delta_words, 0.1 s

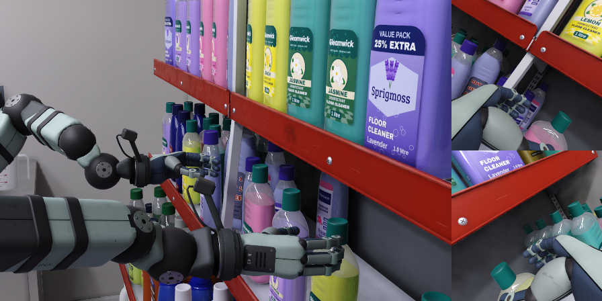R 124 296 717, 68 9 73, 73 -4 -68, 57, tips 12 5 105, 18 75 106, 3 75 105, -11 77 102. L -32 295 1058, 92 9 -37, -38 4 -92, 60, tips 13 -3 104, 18 -75 106, 3 -75 105, -11 -76 102. Camera 513, 0 24 97, 100 -1 0

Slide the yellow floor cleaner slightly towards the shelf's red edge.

R left 36 up 1 near 27 tipaway 0 open 3t500498500i500501500m500501500r500499500 L left 1 up 1 near 2 close 1t500499500i500500500m500500500r500500500
